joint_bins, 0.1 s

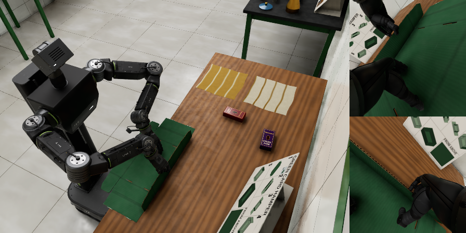R joints 92 20 -107 89 68 -68 79, 554 -29 866, -23 1 -97, 97 -5 -23, 31, tips 13 7 93, 13 65 94, 5 37 63, -8 34 56, -18 33 51. L joints 68 44 -95 123 35 -65 65, 439 75 817, -4 2 -100, -90 43 5, 81, tips 13 11 103, 18 -89 104, 3 -90 106, -11 -90 102, -24 -88 86. Torso joints 680. Base. Camera 1017 -613 2075, -34 56 -75, 89 45 -7

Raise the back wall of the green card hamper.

126 125 127 120 130 131 123 105 128 128 128 128 129 128 128 128 128 128 128 128 128 128 128 128 128 128 128 128 128 128 255 128 128 128 128 128 128 128 128 128 128 128 128 128 128 128 128 128 128 128
